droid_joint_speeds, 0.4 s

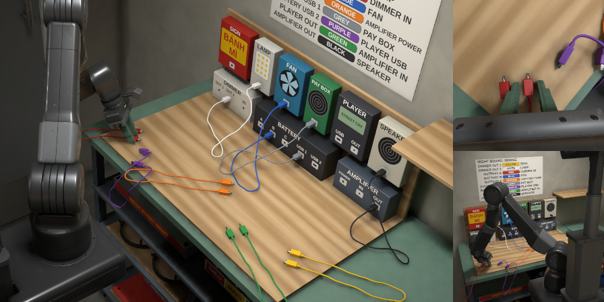R joints -53 52 95 -37 42 128, 462 302 32, 29 -29 -91, -71 -70 0, 28. Torso joints 484. Base. Camera -457 -1138 1357, 53 58 -63, 77 -63 7

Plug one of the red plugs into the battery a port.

[0.00, 0.01, -0.01, 0.00, 0.01, 0.00, 1.00, 0.000, 0.000, 0.000, 0.000]
